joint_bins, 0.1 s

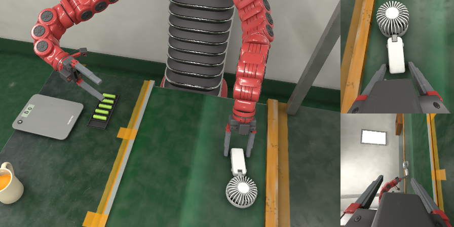R joints 9 18 19 3 96 -37 -19, 654 -225 955, 41 90 -15, -9 -12 -99, 80. L joints -24 8 24 16 37 -24 17, 676 245 768, 42 7 -91, 17 -98 1, 64. Torso joints 723. Camera 1211 127 1652, -59 -13 -80, -21 98 0

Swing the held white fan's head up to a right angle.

128 128 128 128 128 128 128 255 128 128 128 128 128 128 129 77 128
